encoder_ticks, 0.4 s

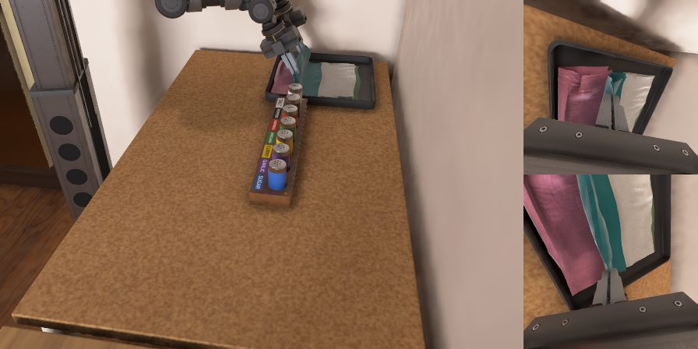R joints 70 -12 -118 61 -62 -35 93, 561 11 75, 47 -14 -87, 84 -25 49, 2. L joints 16 -9 3 83 2 -72 69, 612 183 76, 47 -14 -87, 84 -25 48, 2. Torso joints 904. Base. Camera 306 -1279 677, 9 79 -61, 99 -12 0
2844,1908,708,2739,1342,1647,3110,2,2233,1944,2086,2997,2067,1233,2830,2,904,0,0,2048

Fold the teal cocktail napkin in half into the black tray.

2812,1894,690,2730,1355,1618,3123,6,2195,1939,2108,3004,2046,1272,2820,0,905,0,0,2048
